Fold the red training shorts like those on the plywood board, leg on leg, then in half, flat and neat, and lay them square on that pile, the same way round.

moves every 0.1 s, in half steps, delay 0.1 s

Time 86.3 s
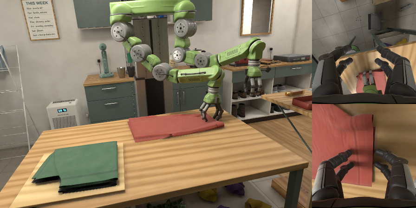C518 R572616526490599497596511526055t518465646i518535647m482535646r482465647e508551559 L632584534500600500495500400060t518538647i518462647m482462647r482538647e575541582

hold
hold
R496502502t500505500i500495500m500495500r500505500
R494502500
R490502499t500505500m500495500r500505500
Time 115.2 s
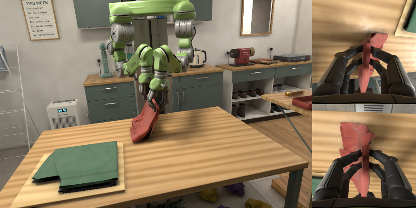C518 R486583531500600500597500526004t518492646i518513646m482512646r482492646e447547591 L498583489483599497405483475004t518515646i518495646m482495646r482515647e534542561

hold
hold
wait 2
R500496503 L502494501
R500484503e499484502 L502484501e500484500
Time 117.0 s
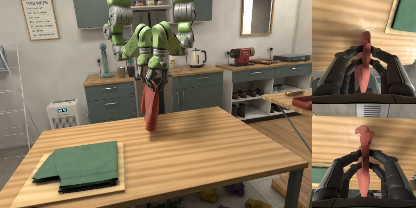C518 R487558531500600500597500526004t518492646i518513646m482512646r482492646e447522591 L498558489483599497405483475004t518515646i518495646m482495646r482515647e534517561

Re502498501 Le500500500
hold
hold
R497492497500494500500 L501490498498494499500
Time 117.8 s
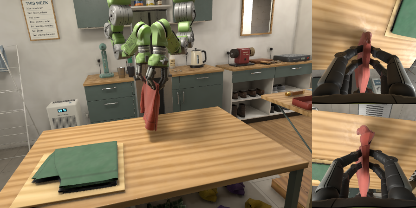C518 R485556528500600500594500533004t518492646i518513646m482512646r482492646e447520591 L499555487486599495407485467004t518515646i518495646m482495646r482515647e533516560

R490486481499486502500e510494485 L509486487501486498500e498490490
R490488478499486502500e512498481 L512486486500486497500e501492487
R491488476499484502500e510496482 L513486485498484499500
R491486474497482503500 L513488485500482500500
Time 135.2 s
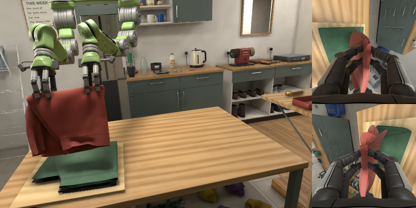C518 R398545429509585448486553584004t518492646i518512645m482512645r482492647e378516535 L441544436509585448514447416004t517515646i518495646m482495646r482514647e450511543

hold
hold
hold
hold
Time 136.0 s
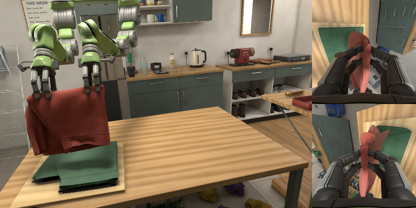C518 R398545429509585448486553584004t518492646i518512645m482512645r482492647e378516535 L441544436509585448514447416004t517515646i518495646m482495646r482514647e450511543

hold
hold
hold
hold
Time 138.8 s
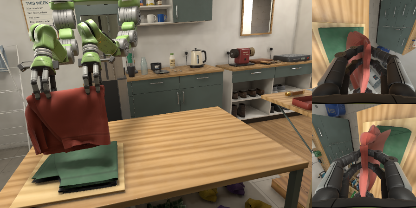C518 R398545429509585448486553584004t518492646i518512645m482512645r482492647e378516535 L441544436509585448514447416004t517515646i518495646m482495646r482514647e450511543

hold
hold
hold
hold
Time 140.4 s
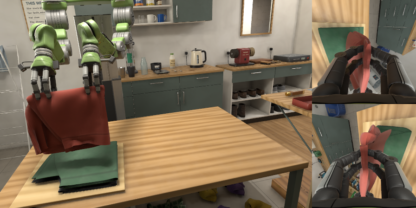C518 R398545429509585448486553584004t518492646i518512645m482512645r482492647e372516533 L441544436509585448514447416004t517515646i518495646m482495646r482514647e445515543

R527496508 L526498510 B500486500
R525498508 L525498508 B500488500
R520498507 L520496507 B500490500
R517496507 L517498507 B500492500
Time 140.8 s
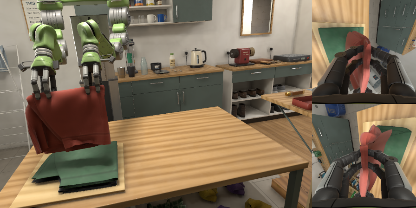C518 R398545429509585447486553584004t518492646i518512645m482512645r482492647e369516532 L441544437509585448514447416004t517515646i518495646m482495646r482514647e442516543

R513496506 L513498506 B500494500
L509496505
L505496504
R502498504
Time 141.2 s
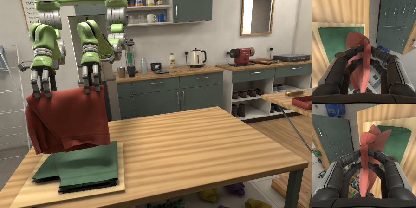C518 R398545429509585448486553584004t518492646i518512645m482512645r482492647e367516532 L441544436509585448514447416004t517515646i518495646m482495646r482514647e440516543

hold
hold
hold
hold
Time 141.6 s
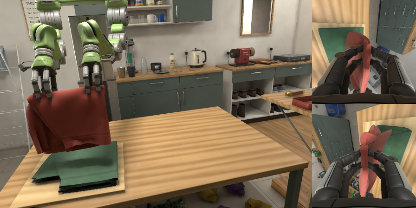C518 R399545429509585447486553583004t518492646i518512645m482512645r482492647e367516532 L442544437509585448514447416004t517515646i518495646m482495646r482514647e440516543

R500496500497500500500 L500498500497500500500
R501496496 L501498496494500500500
R504498490494500500500 L504498490493500499500
R506498484492500501500 L506498484493500499500
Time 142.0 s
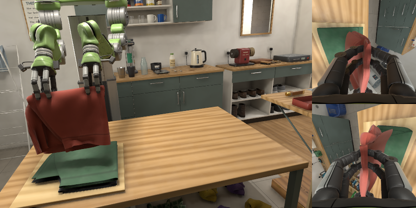C518 R399545429509584447487554583004t518492646i518512645m482512645r482492647e367516531 L441545436509584447514446417004t517515646i518495646m482495646r482514647e441517543

R506498478490500499500 L507498480492500501500
R505498473491500498500 L507500474490500499500
R506498468490500499500 L506498468489500498500
R508498467490500499500 L508500467489500498500
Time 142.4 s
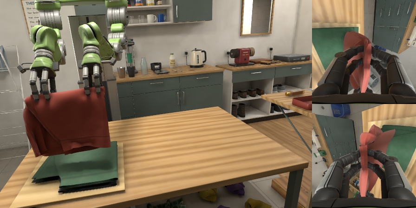C518 R400545423509581442487559580004t518492646i518512645m482512645r482491647e368516530 L443545430509581442513441420004t517515646i518495646m482495646r482515647e441516541

R509500465489498498500i500470483 L509498465489500498500
R508500464489498498500 L509498465489500501500m500532479
R508498467487500499500 L509498465487498499500
R506498468487500499500 L509498468489498498500
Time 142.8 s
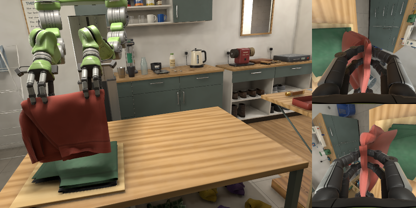C518 R402545415511577437488564576004t518492646i518512645m482511645r482491647e369514526 L445545422510577436512436424003t517515646i518495646m482495646r482515647e441514538

R506500468489500498500 L508500470489500498500
R506500468489500498500t500523487 L506500468487500499500
R506504468489500498500 L506504468489500501500
R506504468489500498500 L508504467489500498500
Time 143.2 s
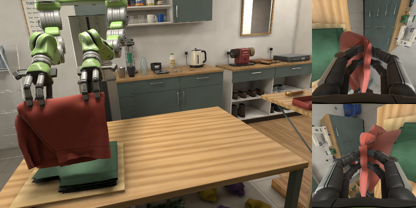C518 R404546407511571431489570570004t518492646i518512645m482511645r482491647e370513523 L446546414511571431511430430003t517515646i518496645m482495646r482515647e442512535

R505506467489500498500r500534478 L506506468489500498500
R505506467489500498500 L505506470489500498500
R504506471490500499500 L507504471487500499500
R504506477490498499500 L506504476489500501500
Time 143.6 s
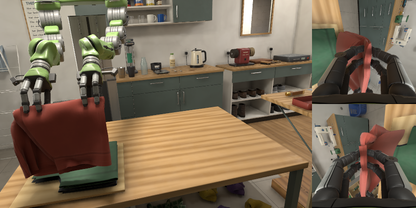C518 R405548398512565425490576564003t519492646i518512645m482511645r482491647e372510518 L448548405512565425510424436003t517515646i518496645m482495646r482515647e442506529

R503506481490498499500 L505506483490500499500
R502506486490500499500 L503506487491500498500
R501504493493500499500 L502504494493500499500
R501504498494500500500 L501500498494500500500
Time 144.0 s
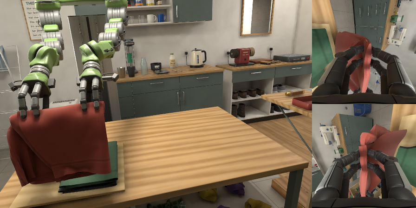C518 R406550393513560421490580560003t519492646i518511645m482511645r482491647e372509516 L449550399513560421509420440004t517515647i518496645m482495646r482515647e443501526

hold
hold
hold
hold
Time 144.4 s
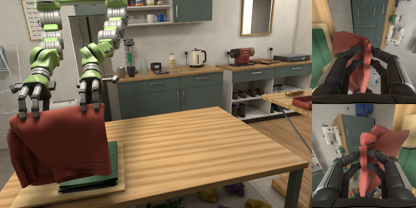C518 R406550392512559420491581558003t519492646i518511645m482511645r482491647e372509516 L449550399513559420509419441004t518515647i518496645m482495646r482515647e443500526

L501496508
hold
L499496510
R498494506 L499494513
hold
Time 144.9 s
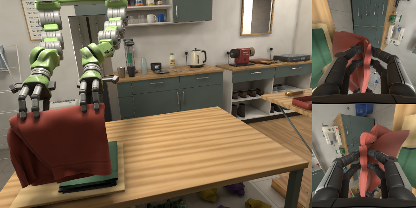C518 R406550392512559420491581558003t519492646i518511645m482511645r482491647e372509516 L449550399513559420509419441003t518515646i518496645m482495646r482515647e443501526

L501494508497500500500
hold
hold
hold
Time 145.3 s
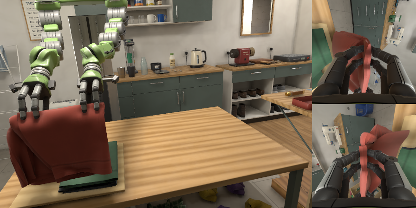C518 R406550392512559420491581558003t519492646i518511645m482511645r482491647e372509516 L449550399513559420509419442003t518515646i518496645m482495646r482515647e443503527

hold
hold
R498496506
hold
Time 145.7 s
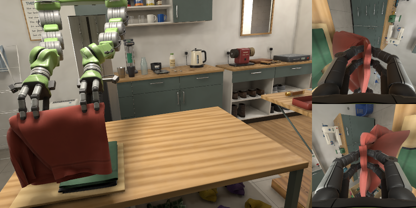C518 R406550392512559420491581558003t519492646i518511645m482511645r482491647e372509516 L449550399513559420509419442003t518515646i518496646m482495646r482515647e443503527

hold
hold
hold
hold
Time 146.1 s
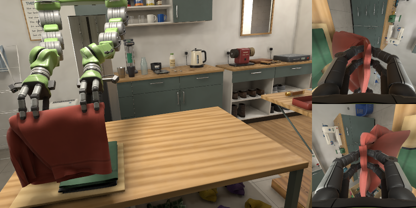C518 R406550392512559420491581558003t519492646i518511645m482511645r482491647e372509516 L449550399513559420509419442003t518515646i518496646m482495646r482515647e443503527

hold
hold
hold
hold
hold
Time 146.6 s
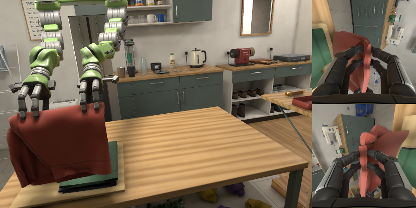C518 R406550392512559420491581558003t519492646i518511645m482511645r482491647e372509516 L449550399513559420509419442003t518515646i518496646m482495646r482515647e443503527

hold
hold
hold
R498508509 L499506510
R498520511 L500518516
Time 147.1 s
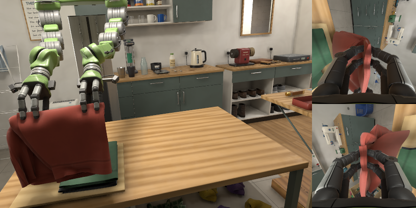C518 R406550392512559420491581558003t519492646i518511645m482511645r482491647e372509516 L449550399513559420509419442003t518515646i518496646m482495646r482515647e443503527

R497526516 L498524520
R497522519 L498522520
R496520523 L497520524500500500500
R496520526500500500500 L496520529
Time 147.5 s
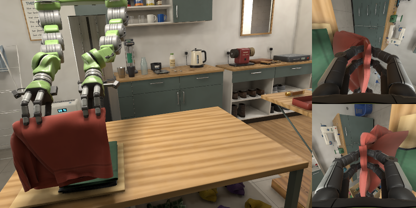C518 R406556395512559420490581558003t519492646i518511645m482511645r482491647e372512518 L449556402513559420509419442003t518515646i518496646m482495646r482515647e443507529

R495518530503500500500 L496518531503500500500
R494516534504500501500 L497518534504500501500
R494520537504500501500 L495518536504500501500
R495520536504500501500 L495520539504500501500
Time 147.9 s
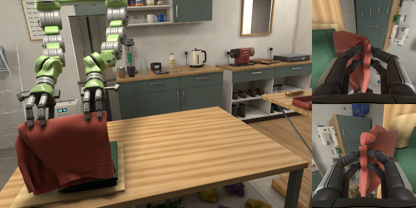C518 R405561401512561422490579561003t519492646i518511645m482511645r482491647e370518523 L448561408512561422510421440003t518515646i518496646m482495646r482515647e442515534

R495520533504500501500 L495520536506500500500
R495522533507500501500 L497522534507500501500
R495522533507498501500 L495520533507500501500
R495522533507498501500 L497524534507498501500
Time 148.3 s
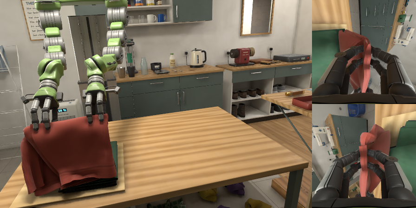C518 R404566408512565425490576564003t519492646i518511645m482511645r482491647e369523527 L447566415512565425510424436003t518515646i518496646m482495646r482515647e442521540

R494522534509500502500 L497522534509498502500
R494520534509500502500 L497522534509500502500
R494522534509500502500 L495522533509500502500
R494526534509500502500 L494524534509500502500
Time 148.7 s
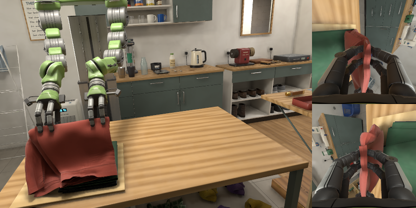C518 R402571415511570429489572569003t519492646i518512645m482511645r482491647e368526531 L445571422511570429511428431003t518515646i518495646m482495646r482515647e442525544

R495526533509500502500 L497526534507500501500
R495526533507500501500 L497528534507500501500
R494528534509500502500 L495528533509500502500
R494526532509498502500 L495526533509500502500
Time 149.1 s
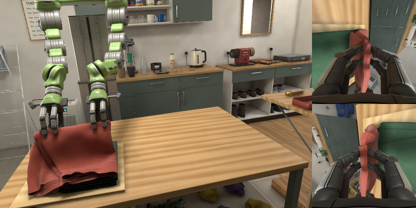C518 R401578423510575434488566574004t519492646i518512645m482511645r482491647e366530536 L444579430510575434512434426003t518515646i518495646m482495646r482515647e442529549

R496516520 L497516521
hold
hold
hold
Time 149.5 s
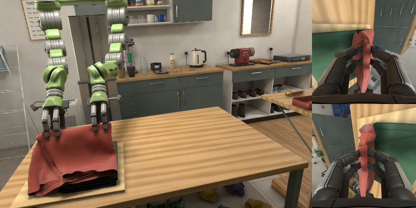C518 R401581425510576436488565575004t519492646i518512645m482511645r482491647e366531537 L444581432510576436512435425003t518515646i518495646m482495646r482515647e441530550

hold
hold
hold
R497510516504500501500 L498512517504500501500
R497524527507500501500 L496524529509500502500
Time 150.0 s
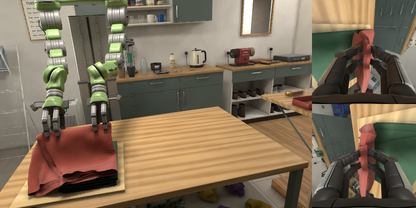C518 R401581425510576436488565575004t519492646i518512645m482511645r482491647e366531537 L444581432510576436512435425003t518515646i518495646m482495646r482515647e441530550

R496530531509500502500 L496530531510500501500
R495528533509500502500 L498528530510500501500
R494530532510500501500 L496530531509500502500
R495528530511500502500 L496528531509498502500
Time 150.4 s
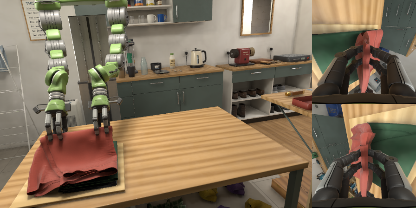C518 R400587431509580441487560579004t519492646i518512645m482511645r482491647e365532540 L443587438509580441512441420003t518515646i518495646m482495646r482515647e441532552

R496528529511500502500 L496526529510500501500
R496528529511500502500 L497526527511500502500
R496528529511500502500 L496528529511500502500
R496526526511500502500 L497528527511500502500
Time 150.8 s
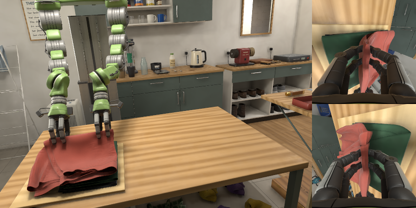C518 R399594437508585448487553584004t519492646i518512645m482511645r482491647e365533541 L442594444508585448513447416003t518515646i518495646m482495646r482515647e441534554

R496524526510500501500 L497526527510500501500
R497522524509498502500 L497522524509500502500
R497520524509498502500 L497520524509500502500
R496518523509500502500 L499516523509500502500
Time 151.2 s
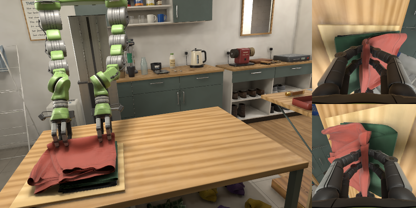C518 R398600442507589455486546588004t519492646i518512645m482512645r482492647e365534542 L441601450507589455514454412003t518514646i518495646m482495646r482514647e441535555

R496516523509500502500 L497516521510500501500
R497516521507500501500 L498516520508500499500
R498516520507500501500 L498514520507500501500
R497514519509500502500 L498514520507500501500
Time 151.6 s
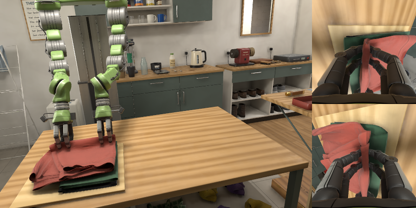C518 R398604446506591459486542590004t518492646i518512646m482512646r482492647e365535543 L441604453507591460514459410003t518514646i518495646m482495646r482514647e441535555

R497510516507500501500 L499508513
hold
Ri500468481
hold
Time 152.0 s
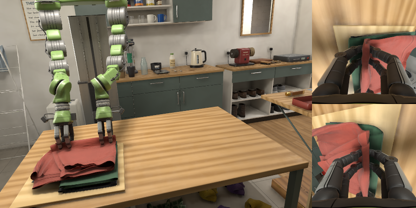C518 R398605448506592461486539591005t518492646i518513646m482512646r482492646e365534543 L441605455506592462514461409004t518514646i518495646m482495646r482514647e441535556

hold
R498504509507500501500t500521488i500469482m500469482r500532480 L499500507506498502500t501478489i500530480m500531480r500466481
R498500509510498501500t500509494i500482491m500482491r500518490 L498496509509498502500t501488494i500516489m500516489r500479489
R498498509510498501500t500491499i500502498m500503498r500495498 L499494507510500501500t500504499i500492498m500492498r500500497
R498496509509500502500t500481501i500514500m500515500r500481500 L498492506508500499500t500513500i500479500m500479500r500513499
